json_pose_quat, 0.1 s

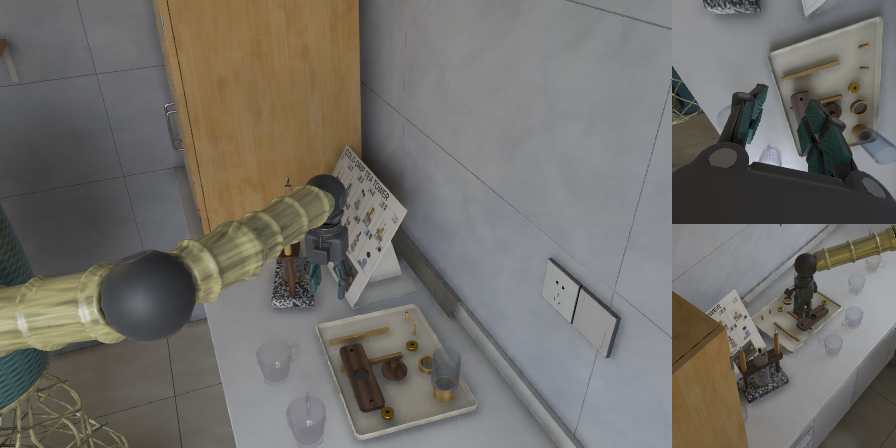R 803 -173 985, 1 6 -100, 81 -59 -2, 51. Camera 519 -1140 1775, 26 81 -53, 94 -33 -4
{"arm": {"position": [0.803, -0.173, 0.985], "rotation": [0.023, -0.892, -0.451, -0.017], "gripper": 0.051}}

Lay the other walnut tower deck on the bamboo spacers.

{"arm": {"position": [0.810, -0.207, 0.953], "rotation": [0.026, -0.856, -0.516, -0.022]}}
